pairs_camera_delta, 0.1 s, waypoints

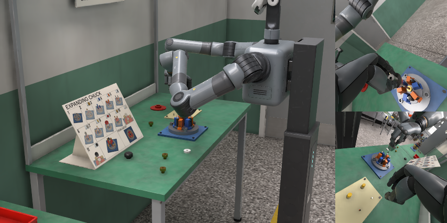R 29 -134 2519, 0 95 30, -12 30 -94, 17, tips 17 30 124, 25 63 125, 6 63 125, -13 40 66. L 84 -83 2269, 1 95 31, -65 24 -72, 15, tips 17 -30 123, 25 -61 125, 6 -61 125, -13 -42 57. Base. Camera 813, 0 -95 -31

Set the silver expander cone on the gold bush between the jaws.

R: position x=+0 y=+0 z=-2 grip=+1 thumb thumb_x=+0 thumb_y=+0 thumb_z=+0 index index_x=+0 index_y=+0 index_z=+0 middle middle_x=+0 middle_y=+0 middle_z=+0 ring ring_x=+0 ring_y=+0 ring_z=+0 | L: position x=+0 y=+11 z=+3 rotation rx=+0.4 ry=+0.0 rz=-0.1 grip=-14 thumb thumb_x=+3 thumb_y=-25 thumb_z=-9 index index_x=-1 index_y=+14 index_z=-5 middle middle_x=+0 middle_y=+12 middle_z=-6 ring ring_x=+0 ring_y=+1 ring_z=+0 | base forward=+0 left=+0 turn_left=+0.0
